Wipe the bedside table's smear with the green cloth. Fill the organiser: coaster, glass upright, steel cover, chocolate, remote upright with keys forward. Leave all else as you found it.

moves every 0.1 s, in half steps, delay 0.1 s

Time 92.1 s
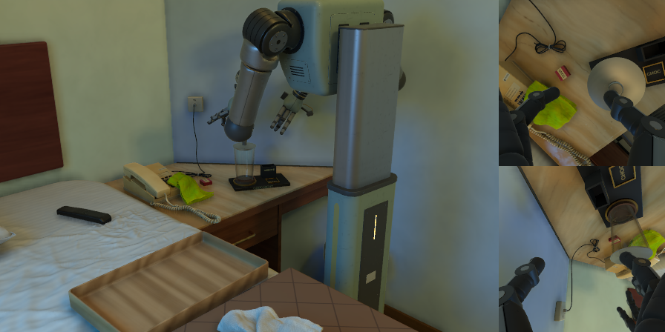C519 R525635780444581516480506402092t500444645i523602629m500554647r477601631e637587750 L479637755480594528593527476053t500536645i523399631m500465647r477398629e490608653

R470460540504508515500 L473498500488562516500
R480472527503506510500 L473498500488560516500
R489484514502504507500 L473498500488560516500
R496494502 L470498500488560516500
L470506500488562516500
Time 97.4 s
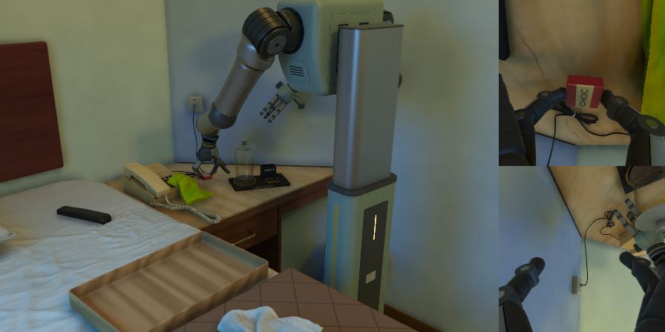C519 R519628789437575522474506404092t500444645i523602629m500554647r477601631e635588751 L450684757486595526415503447037t500531645i523407637m500476646r477402633e475600659

L509448467r500506504
L516468437t500496499i500497498m500506498r500506504
L525488409500502497500t500495499m500507498r500506504
L531496391i500498499m500508498r500505503
L532496389i500501500m500508498r500506503e533536398
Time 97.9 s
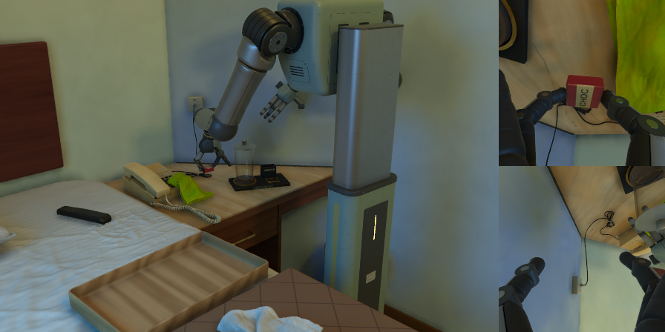C519 R519628789437575521474506404092t500444645i523602629m500554647r477601631e635588751 L454675742487596526415503447037t500531645i523406637m500476646r477410639e478609639

L535498392i500502501r500505503e538530401
L544496400500502500500t500494499i500503502r500504502e537522410
L567490440500506500500i500506504r500503502e534514441
L593484479500510500500e532508474
L606482511500512500500e526506502
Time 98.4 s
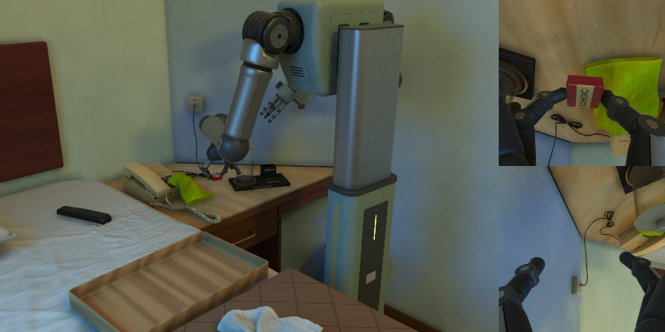C519 R519628789437575522474506404092t500444645i523602629m500554647r477601631e635588751 L468673719488595527413503450037t500530645i523411640m500476646r477417642e488614619

L608482522500512500500t500497500i500501500m500506499r500499500e523506517
L607480527500512500500i500498499m500505499r500496498e519504524
L605482526500512500500i500498498r500495497e516502529
L607490524500512500500i500497498r500495497e505500534
L605500523500514500500i500498498r500496497e497498538
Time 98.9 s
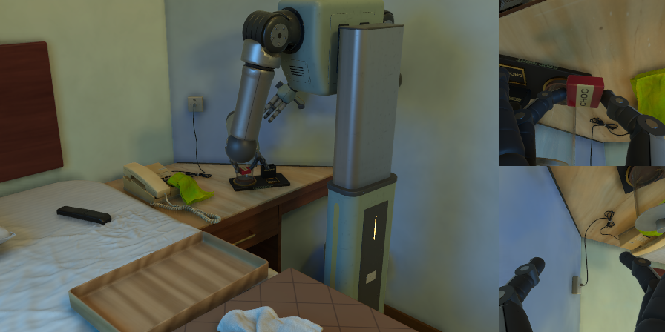C519 R519628789437575522474506404092t500444645i523602629m500554647r477601631e635588751 L497669726490595528408503460037t500531645i523412640m500476646r477414641e491615624

L604512524500514500500e492496544
L603522526501512498500e494494552
L596536529501512498500e496490559
L583546536503512500500e502488568
L536542562t500496499
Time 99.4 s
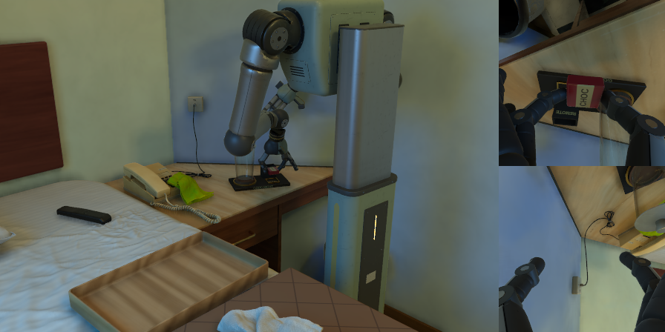C519 R519628789437575522474506404092t500444645i523602629m500554647r477601631e635588751 L525675734494595530404502471037t500531645i523410638m500476647r477410638e490613640

L493532584t500495499i500501501m500506499r500501501
L470522585t500494499i500503502m500508498r500502502
L468520571i500505503m500509498r500504503
L478520543i500505503r500505503
L489520519i500505503
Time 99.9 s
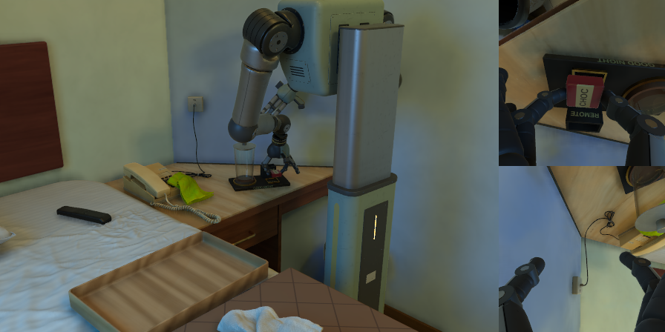C519 R519628789437575522474506404092t500444645i523602629m500554647r477601631e634588751 L522683754494595530404503473037t500530645i523413640m500476647r477413640e493607657

L495512504r500503502
Lt500496499i500501500m500506499r500501500
Li500497498m500505499r500498499
Li500495497r500496497
L500500497i500494497r500495497
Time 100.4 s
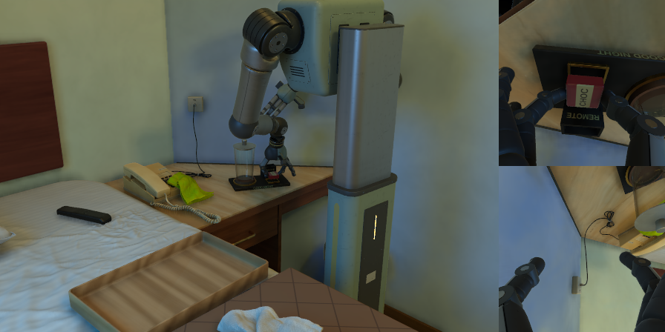C519 R519628789437575522474506404092t500444645i523602629m500554647r477601631e635588751 L521686756494595531404503473037t500530645i523415641m500475647r477415642e493607658

L500504497r500496498
L498508496
L498510496
L497510498
Li500499499r500499499
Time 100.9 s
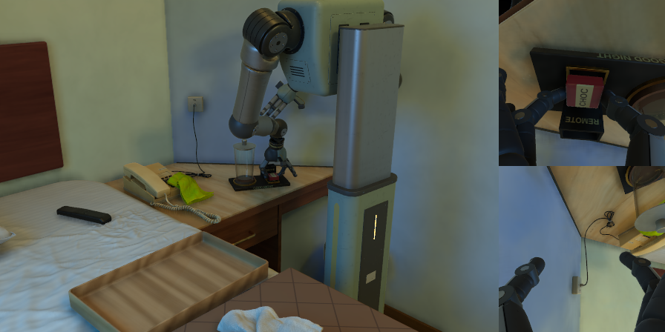C519 R519628789437575522474506404092t500444645i523602629m500554647r477601631e635588751 L521688756494595530404503473037t500530645i523410639m500475647r477410639e493607658

L500500497
hold
hold
L500500497
L498504496
L498506496
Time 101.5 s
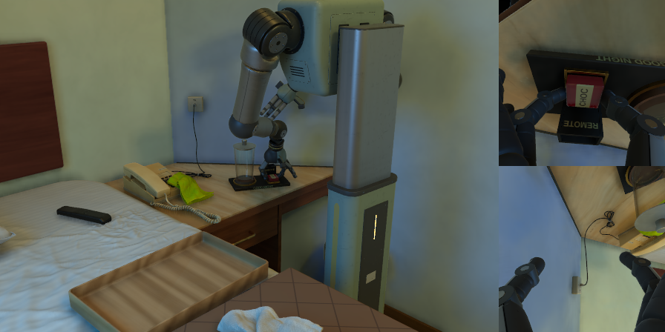C519 R519628789437575522474506404092t500444645i523602629m500554647r477601631e635588751 L521689756494595531404503473037t500530645i523409638m500475647r477409638e493607658

L500506497t500497500m500505499
Lt500499500m500502500
Lt500501500m500499500
hold
Lt500501500m500499500
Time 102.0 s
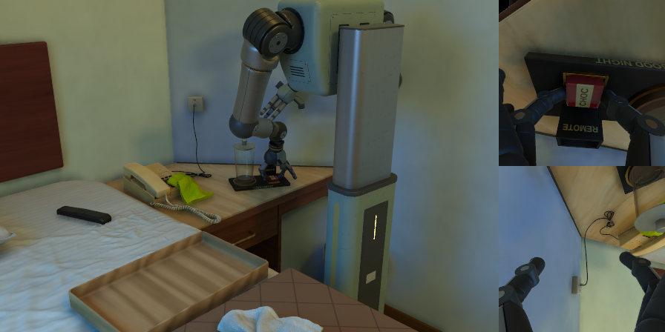C519 R519628789437575522474506404092t500444645i523602629m500554647r477601631e635588751 L521690755494595531404503473039t500531645i523409638m500474647r477409638e493607659

Lt500501500m500499500
Lt500504500m500496500
hold
Lt500505500
Lm500499500
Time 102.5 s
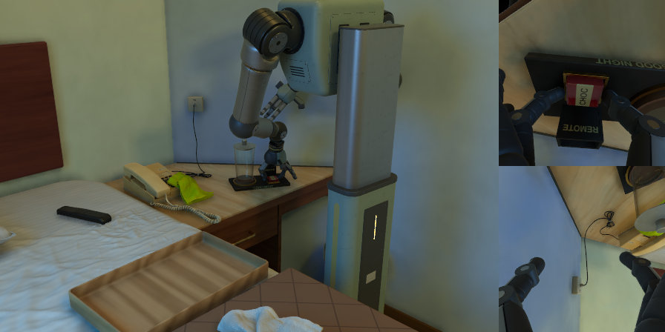C519 R519628789437575522474506404092t500444645i523602629m500554647r477601631e635588751 L521690755494595531404503473046t500534645i523409638m500471647r477409638e493607659

L498498499t500502500
Lt500499500i500494496m500498500r500494496
Lt500497500i500491494r500491494
Li500491493r500491493
Lt500497500i500494495r500494495
L501494496i500497497r500496496
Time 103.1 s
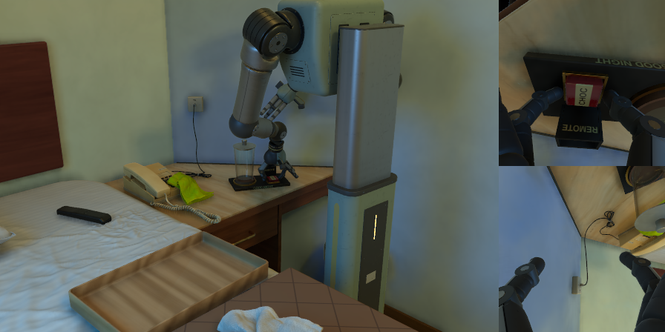C519 R519628789437575522474506404092t500444645i523602629m500554647r477601631e635588751 L521690756494595531404503473047t500534645i523401632m500469647r477401632e493607659

L505480484
L510464470
L518456456
L523456445
L529466437
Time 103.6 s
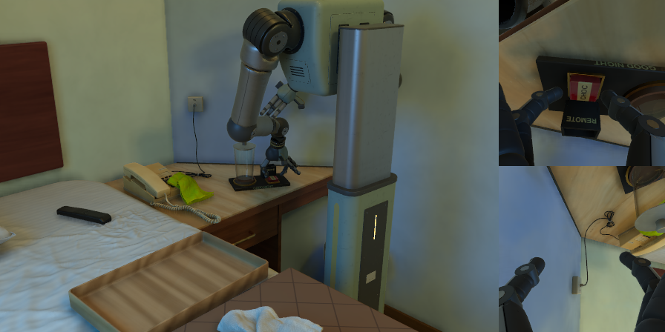C519 R519628789437575522474506404092t500444645i523602629m500554647r477601631e635588751 L524683749495595531404503473046t500533645i523401633m500469647r477398629e491610650

L532476434
L527486443
L520490460
L511494478
hold
